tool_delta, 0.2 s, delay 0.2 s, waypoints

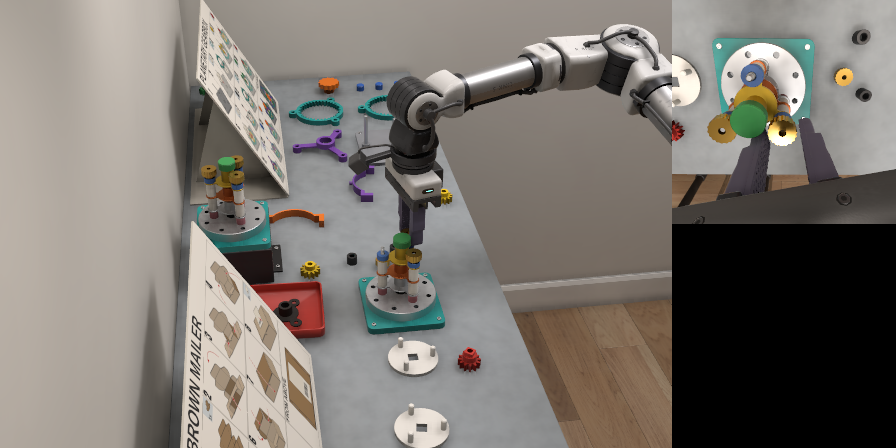R 98 813 1207, -1 100 0, -34 0 94, 29. Base. Camera 1740, -1 55 83, 100 3 0

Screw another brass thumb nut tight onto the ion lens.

R500500500500500488500 B500500500
